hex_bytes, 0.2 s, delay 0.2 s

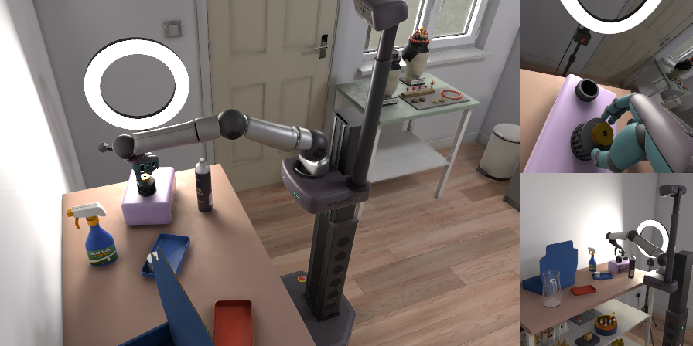R -409 943 1245, 0 100 0, 22 0 98, 49, tips 15 15 124, 24 79 126, 6 79 125, -10 40 66, -22 39 60. Base. Camera 2120, 1 59 81, 100 -2 0

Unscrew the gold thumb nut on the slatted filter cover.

7FB8017FD8008008007DA800800800800800800800800800800800800800800800800800800
